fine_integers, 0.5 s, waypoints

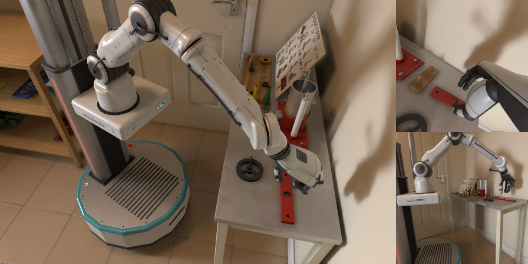R 786 64 828, -5 10 -99, 91 42 0, 53, tips 22 29 176, 33 104 178, 9 104 178, -14 57 93, -30 55 85. Base. Camera 840 -543 1594, -40 57 -71, 82 57 -1
78613,6441,82816,-16387,-25678,-828,5324,2154,2935,17622,3337,10363,17758,881,10414,17807,-1390,5715,9344,-3038,5518,8456,0,0,0

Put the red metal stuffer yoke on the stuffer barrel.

79024,5546,78603,-16425,-25733,-891,5345,2167,2912,17625,3341,10382,17761,878,10397,17740,-1405,5761,9335,-3003,5522,8464,-1,3,-1
